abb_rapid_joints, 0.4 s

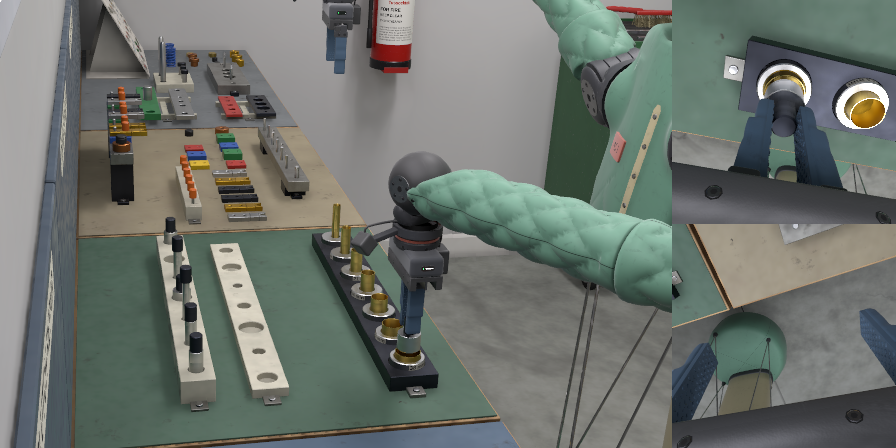R joints -19 124 27 117 -59 79 -142, 623 -399 305, 0 0 -100, 0 -100 0, 110. L joints 94 70 -94 126 -89 89 -118, 607 340 90, 0 0 -100, 9 -100 0, 18. Torso joints 597. Base. Camera 922 1613 737, -15 -92 -36, -99 14 5
T_ROB_R: MoveAbsJ [-18.8,124.3,27.4,117.0,-59.0,79.5,-142.0], vmax, fine, tool0;
T_ROB_R: g_MoveTo 110.0;
T_ROB_L: MoveAbsJ [94.0,69.6,-93.8,126.2,-89.1,88.9,-118.4], vmax, fine, tool0;
T_ROB_L: g_MoveTo 17.5;
Set_torso [596.9];
Set_base [0.0,0.0,0.0];

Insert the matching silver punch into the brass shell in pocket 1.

T_ROB_L: MoveAbsJ [93.7,69.5,-93.8,126.2,-89.4,88.7,-118.3], vmax, fine, tool0;
T_ROB_L: g_MoveTo 9.7;
Set_base [0.1,0.0,0.0];
